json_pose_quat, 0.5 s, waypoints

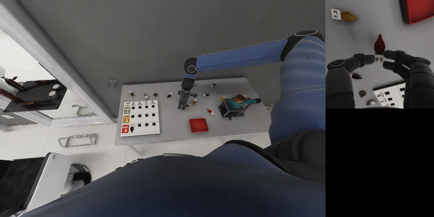R 588 -248 897, -2 0 -100, -89 45 1, 20, tips 0 -23 158, 15 18 160, -15 19 160. Base. Head -9 59. Camera 124 -18 1662, 51 -7 -86, -15 -99 0
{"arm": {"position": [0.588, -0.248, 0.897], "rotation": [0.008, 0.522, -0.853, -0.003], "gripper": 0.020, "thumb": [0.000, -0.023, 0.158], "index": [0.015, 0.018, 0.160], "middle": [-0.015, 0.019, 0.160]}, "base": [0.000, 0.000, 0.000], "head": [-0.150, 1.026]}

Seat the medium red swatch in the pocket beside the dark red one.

{"arm": {"position": [0.547, -0.102, 0.898], "rotation": [0.011, 0.273, -0.962, -0.013], "gripper": 0.005, "thumb": [0.000, -0.021, 0.157], "index": [0.015, 0.016, 0.159], "middle": [-0.015, 0.018, 0.159]}, "base": [0.000, 0.000, 0.001], "head": [-0.148, 1.024]}
